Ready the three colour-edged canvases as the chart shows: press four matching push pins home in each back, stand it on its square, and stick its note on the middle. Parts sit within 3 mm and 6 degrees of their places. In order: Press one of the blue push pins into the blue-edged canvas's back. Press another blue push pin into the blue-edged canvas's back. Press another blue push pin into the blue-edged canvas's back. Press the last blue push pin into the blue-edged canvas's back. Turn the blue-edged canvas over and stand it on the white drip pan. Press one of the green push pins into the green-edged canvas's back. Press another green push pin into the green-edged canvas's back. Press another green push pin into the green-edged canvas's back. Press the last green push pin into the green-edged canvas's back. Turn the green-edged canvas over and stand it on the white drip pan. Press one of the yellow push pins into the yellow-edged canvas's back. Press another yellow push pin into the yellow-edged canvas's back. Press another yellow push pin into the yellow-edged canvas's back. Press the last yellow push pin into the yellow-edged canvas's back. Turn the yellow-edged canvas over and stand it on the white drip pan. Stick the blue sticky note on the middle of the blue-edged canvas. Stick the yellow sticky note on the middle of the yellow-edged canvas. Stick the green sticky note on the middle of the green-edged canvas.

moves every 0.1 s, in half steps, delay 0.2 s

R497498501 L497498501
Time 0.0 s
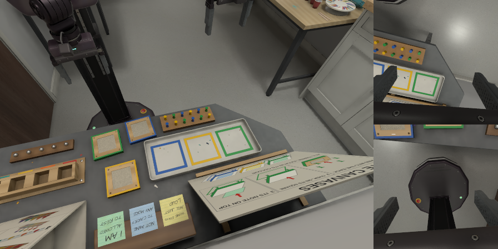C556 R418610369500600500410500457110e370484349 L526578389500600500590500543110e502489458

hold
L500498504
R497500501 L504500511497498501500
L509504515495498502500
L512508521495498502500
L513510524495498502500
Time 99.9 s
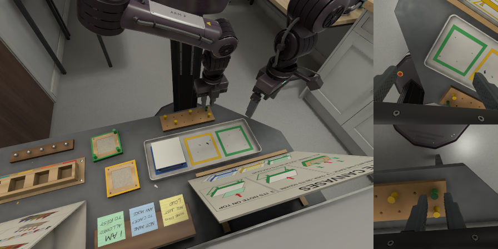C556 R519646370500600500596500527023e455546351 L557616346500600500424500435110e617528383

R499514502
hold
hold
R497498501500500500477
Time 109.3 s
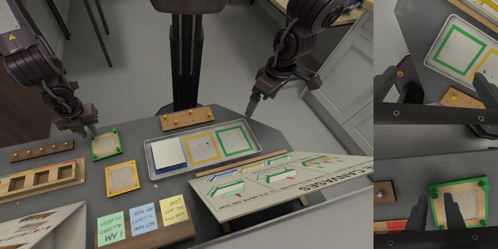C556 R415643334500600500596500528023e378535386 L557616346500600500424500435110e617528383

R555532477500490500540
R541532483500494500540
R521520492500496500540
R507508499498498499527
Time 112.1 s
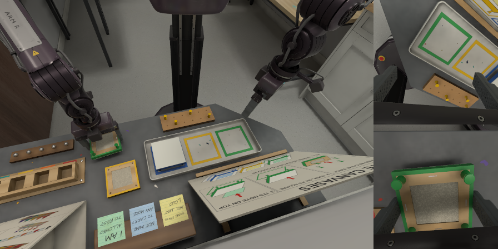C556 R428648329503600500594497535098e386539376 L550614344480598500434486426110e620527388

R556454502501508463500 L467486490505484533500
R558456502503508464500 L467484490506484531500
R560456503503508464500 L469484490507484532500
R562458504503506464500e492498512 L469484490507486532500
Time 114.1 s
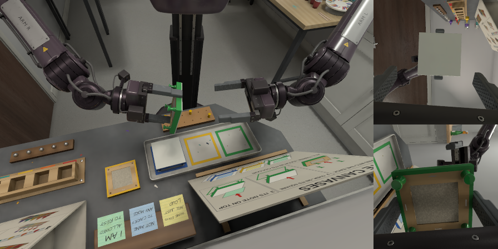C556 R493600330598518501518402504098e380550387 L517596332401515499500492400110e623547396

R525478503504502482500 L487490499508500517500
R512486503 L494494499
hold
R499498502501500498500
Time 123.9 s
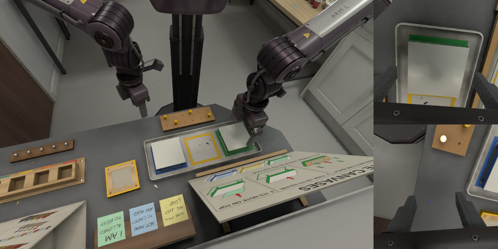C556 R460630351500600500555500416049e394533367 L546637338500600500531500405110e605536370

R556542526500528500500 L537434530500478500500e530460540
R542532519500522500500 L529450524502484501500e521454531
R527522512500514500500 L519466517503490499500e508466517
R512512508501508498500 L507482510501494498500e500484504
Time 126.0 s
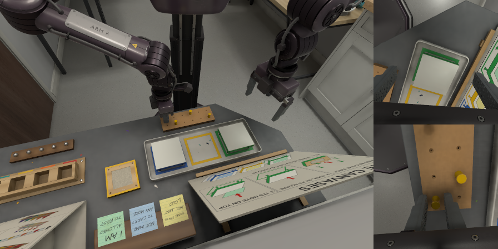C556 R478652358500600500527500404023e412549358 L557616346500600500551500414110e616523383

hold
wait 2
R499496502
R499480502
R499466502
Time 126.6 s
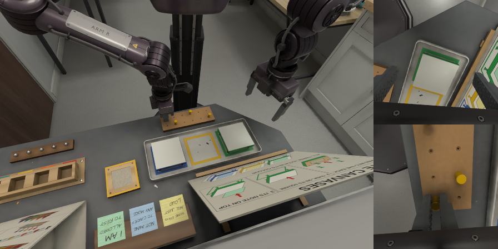C556 R478652358500600500527500404010e412549358 L557616346500600500551500414110e616523383

R497464501
R499468502e497478497
R499482502
R499494502
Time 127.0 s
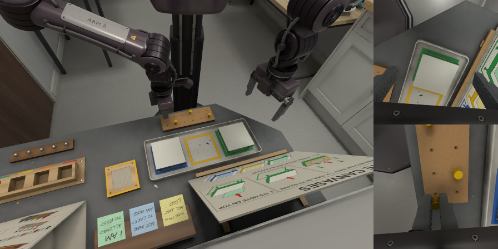C556 R478646358500600500527500404010e411547357 L557616346500600500551500414110e616523383

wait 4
R497500501
hold
hold
hold
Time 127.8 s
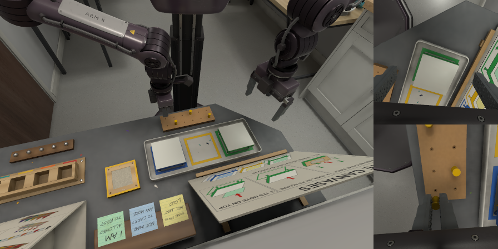C556 R478644358500600500527500404010e411545357 L557616346500600500551500414110e616523383

R486494478
R473490453
R463486432
R455484420
R453486415
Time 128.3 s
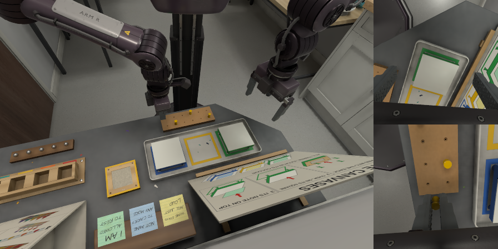C556 R475643353500600500527500404010e409543358 L557616346500600500551500414110e616523383

R454486413e489482504
R454490413e498482499
R454496413e503488497
R456508418e511500494
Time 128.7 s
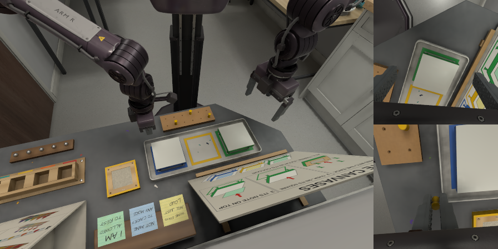C556 R465640334500600500527500404010e404539360 L557616346500600500551500414110e616523383

R461518427e520510489
R471526447e523514488
R483526470e519512491
R492514488
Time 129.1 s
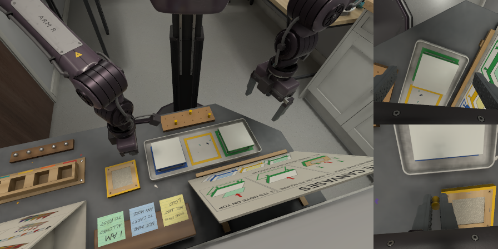C556 R455642316500600500527500404010e406538359 L557616346500600500551500414110e616523383

hold
hold
hold
R499514502
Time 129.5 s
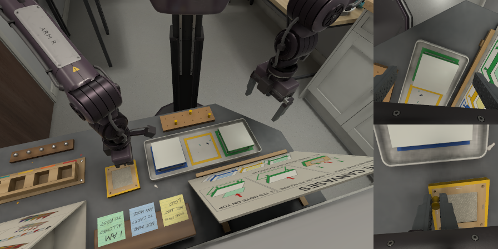C556 R453646311500600500527500404010e408540358 L557616346500600500551500414110e616523383

R501530503
R503530503
R499520502
R499516502
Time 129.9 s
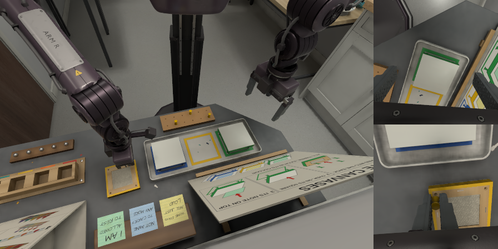C556 R453649311500600500527500404010e409542358 L557616346500600500551500414110e616523383

R499520502 L499500502
R499520502
R499512502
R499506502
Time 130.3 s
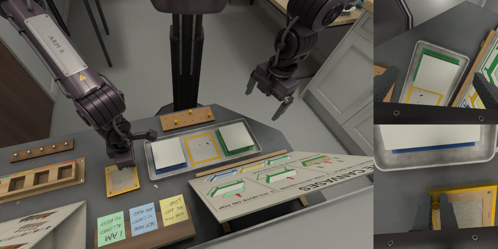C556 R453652311500600500527500404010e410543357 L557616346500600499551500414110e616523383

R499500502
R499498502
hold
hold
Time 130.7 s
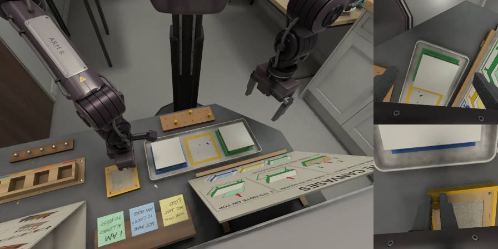C556 R453652311500600500527500404010e410544358 L557616346500600500551500414110e616523383

hold
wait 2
R500498504
hold
hold
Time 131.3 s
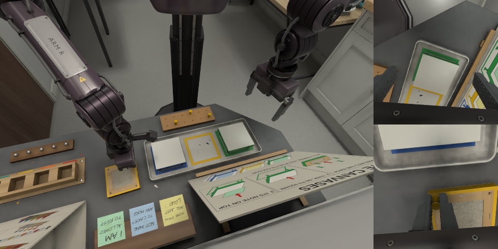C556 R453652311500600500527500404010e410543358 L557616346500600500551500414110e616523383

hold
R499498502500500500513
hold
hold
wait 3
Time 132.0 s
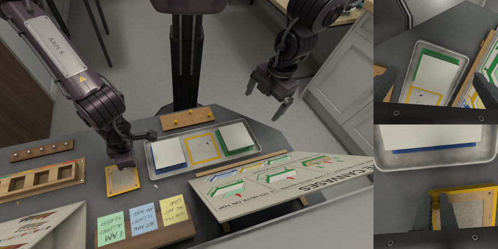C556 R453652312500600500527500404010e409543358 L557616346500600500551500414110e616523383

hold
hold
R499486502
R499462502
R507442510
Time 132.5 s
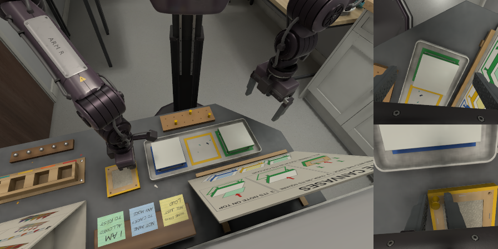C556 R453652312500600500527500404023e409543358 L557616346500600500551500414110e616523383

R519436526
R536448547
R552472565e506488496
R562492577
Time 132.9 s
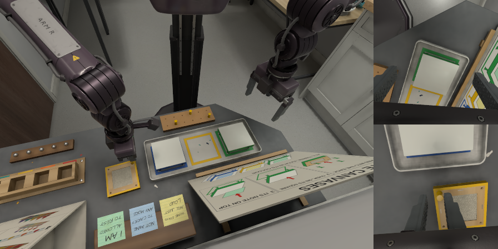C556 R456640315500600500527500404023e406538359 L557616346500600500551500414110e616523383

R566506581
R565514580
R565518580
R562518577
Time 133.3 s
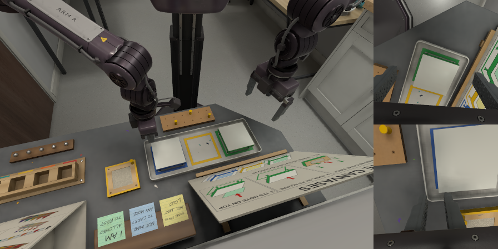C556 R471639331500600500527500404023e408538358 L557616346500600500551500414110e616523383

R558518575e544522485
R550516564e541520488
R536512547e535516492
R521506527
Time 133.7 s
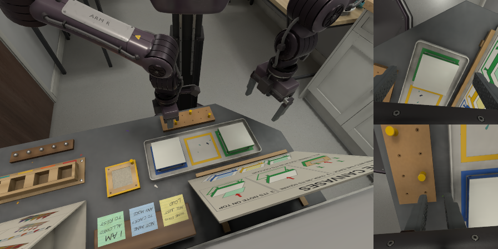C556 R484643348500600500527500404023e416543355 L557616346500600500551500414110e616523383

R506504511
hold
hold
hold
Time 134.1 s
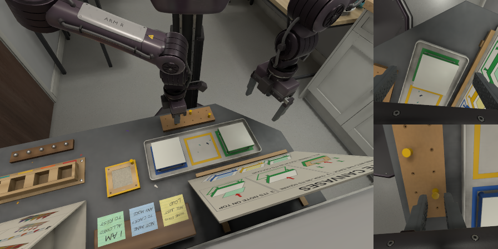C556 R489644352500600500527500404023e421546353 L557616346500600500551500414110e616523383

R499498502
R499500502
R499516502
R499532502
R497534501
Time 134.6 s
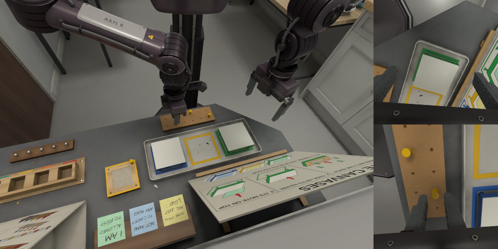C556 R489645352500600500527500404023e421546353 L557616346500600500551500414110e616523383

R497526501
R498514504
hold
hold
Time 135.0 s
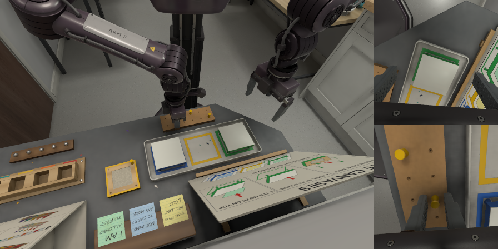C556 R488652352500600500527500404023e423550354 L557616346500600500551500414110e616523383

R497498501501500498477
hold
hold
hold
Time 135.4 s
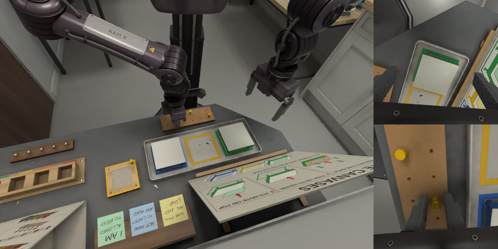C556 R489652352500600501527500404023e422550354 L557616346500600500551500414110e616523383

hold
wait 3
R499496502
R499482502
R499466502
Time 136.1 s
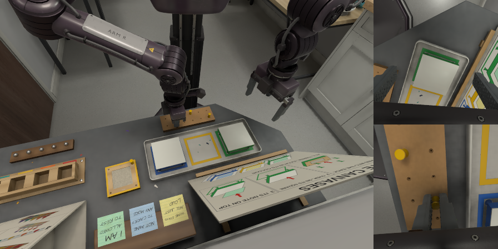C556 R489652352500600501527500404010e422550354 L557616346500600500551500414110e616523383

R499462502
R497468501
R497482503
hold
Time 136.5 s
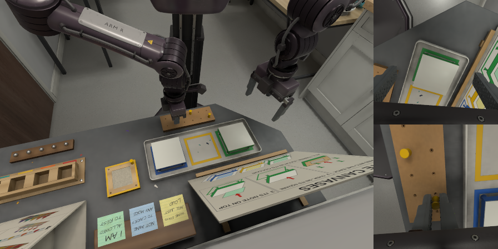C556 R489646352500600500527500404010e421547354 L557616346500600500551500414110e616523383

hold
hold
R490480482
R480464458
R466464434e477466503
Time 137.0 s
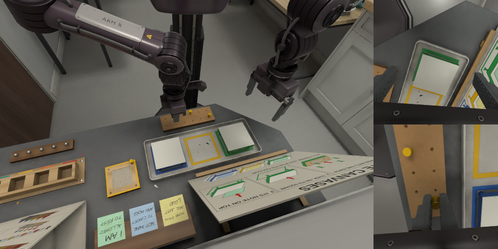C556 R488644352500600501527501404010e421546354 L557616346500600500551500414110e616523383

R456472418e479468503
R452480408e483474503
R453488406
R453494406497500501500
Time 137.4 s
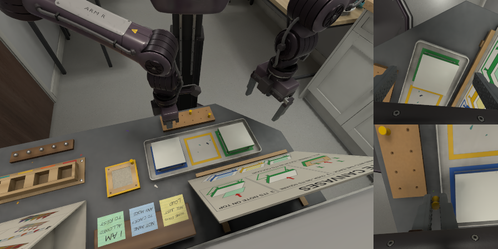C556 R482637338500600501527501404010e416539354 L557616346500600500551500414110e616523383

R455500407
R454510409
R454516409
R457524412
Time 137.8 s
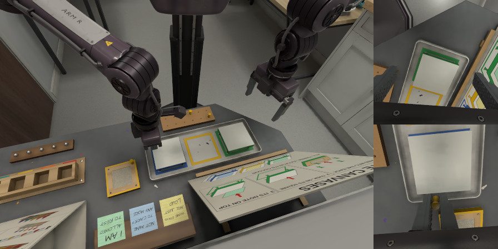C556 R471636317500600500527500404010e415537355 L557616346500600500551500414110e616523383

R461532423
R470534445
R482528468
R493514486
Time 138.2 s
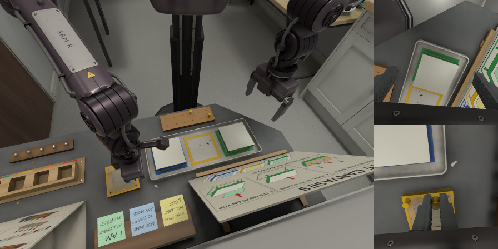C556 R461641297500600500527500404010e422540352 L557616346500600500551500414110e616523383

R498504499
hold
hold
R498516505
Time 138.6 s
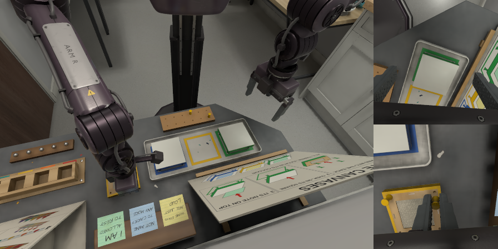C556 R459645293500600500527500404010e426543352 L557616346500600500551500414110e616523383

R498532505
R498530504
R500520504
R500518504
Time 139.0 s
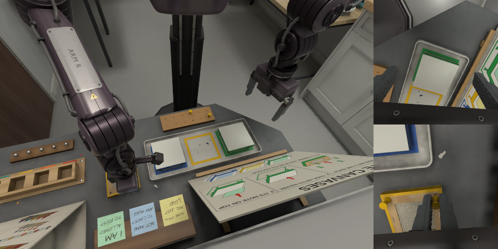C556 R459649293500600500527500404010e427545352 L557616346500600500551500414110e616523383

R498522504
hold
hold
R498506504
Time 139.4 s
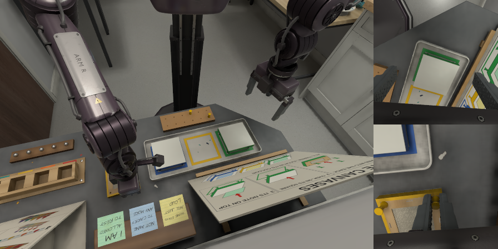C556 R459652293500600499527499404010e429547352 L557616346500600499551500414110e616523383

R498500504
R498498504
hold
hold
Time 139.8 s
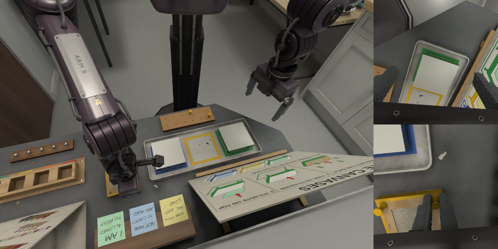C556 R459652293500600500527500404010e429547352 L557616346500600500551500414110e616523383

R500498504500502500513
hold
hold
hold
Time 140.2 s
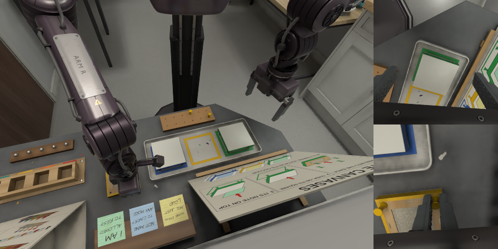C556 R459652293500600500526500404010e428547352 L557616346500600500551500414110e616523383

hold
hold
hold
hold
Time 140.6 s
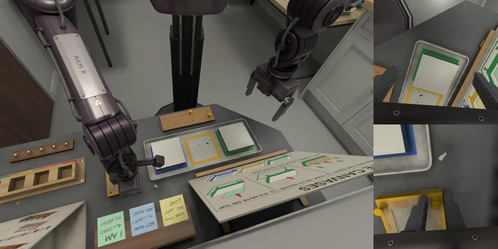C556 R459652293500600500526500404023e428547352 L557616346500600500551500414110e616523383

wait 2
R497486501e506490501
R497462501e499472497
R505446513e482468501
R516446533e472470503
R528454554
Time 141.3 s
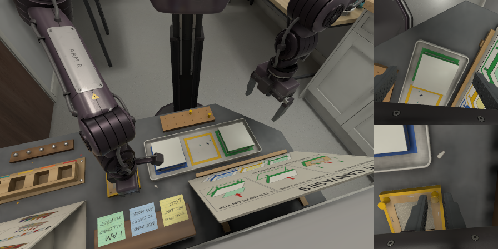C556 R459647293500600500526500404023e427544352 L557616346500600500551500414110e616523383

R539466573
R546478582
R549486586
R548490588
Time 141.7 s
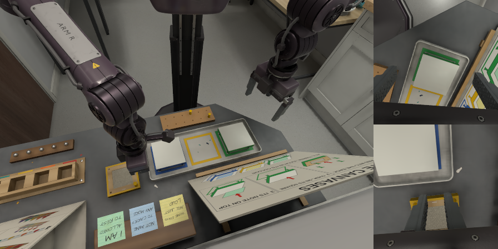C556 R467638306500600500526500404023e419538353 L557616346500600500551500414110e616523383

R548494588
R548496588e511502496
R550498589
R549500586
